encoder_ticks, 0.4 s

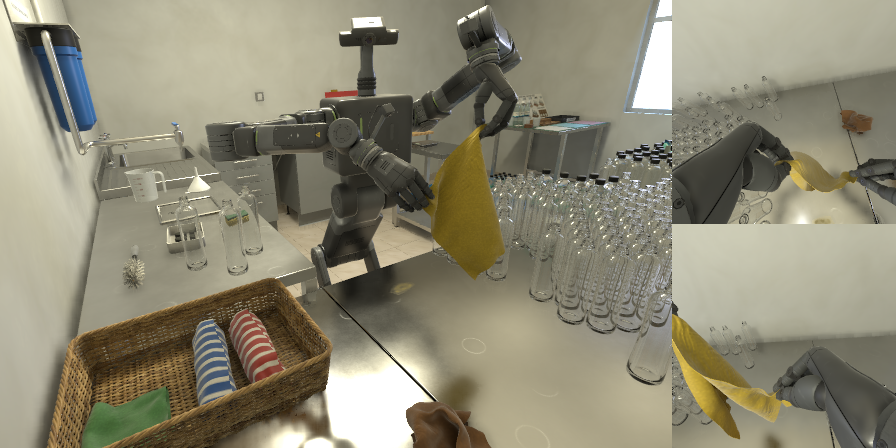R joints 93 62 -90 114 68 -39 86, 517 -153 355, 13 69 -72, 99 -15 3, 0, tips 13 45 125, 22 49 125, 1 50 126, -13 47 122, -28 49 110. L joints 124 12 -100 73 102 -83 93, 521 -20 484, -12 -35 -93, -86 -42 27, 0, tips 16 -49 121, 22 -55 126, 4 -53 124, -12 -49 122, -27 -51 109. Torso joints 362. Base. Camera 1111 -640 604, -84 38 -38, 43 90 -4
3108,2755,1026,3340,2821,1599,3028,0,13,45,125,22,49,125,1,50,126,-13,47,122,-28,49,110,3463,2181,907,2879,3203,1101,3109,0,16,-49,121,22,-55,126,4,-53,124,-12,-49,122,-27,-51,109,362,0,0,2048

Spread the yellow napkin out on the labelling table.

3138,2723,1004,3290,2867,1526,2893,0,19,79,108,19,31,117,5,38,120,-13,48,122,-28,49,109,3429,2203,880,2926,3157,1172,2965,0,18,-69,110,20,-37,118,5,-48,122,-12,-49,122,-27,-51,109,362,0,0,2048
